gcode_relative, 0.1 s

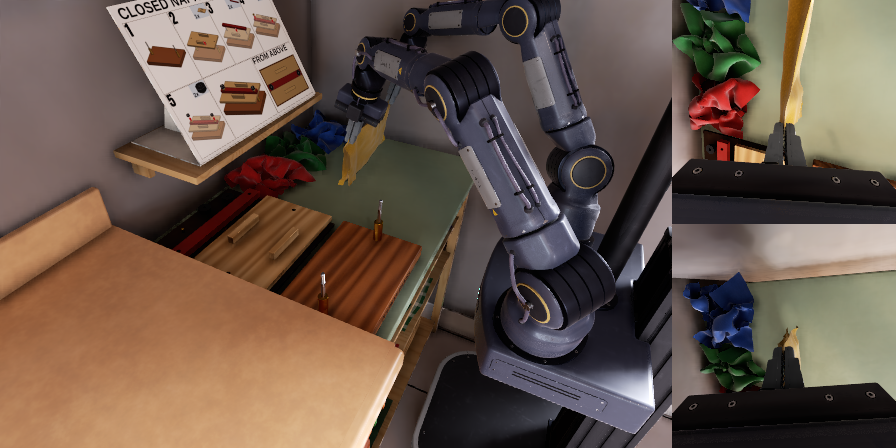R 575 -394 178, 28 0 -96, -96 -1 -28, 2. L 573 -119 177, 27 -8 -96, -96 -2 -27, 2. Base. Camera 161 797 680, 35 -71 -61, -89 -45 1

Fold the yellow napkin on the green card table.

T1 G91 G1 X0.3 Y0.0 Z1.0 A-0.1 B-0.2 C-0.1 S1.3
T2 G91 G1 X0.8 Y0.5 Z1.2 A0.0 B0.0 C0.0 S1.2
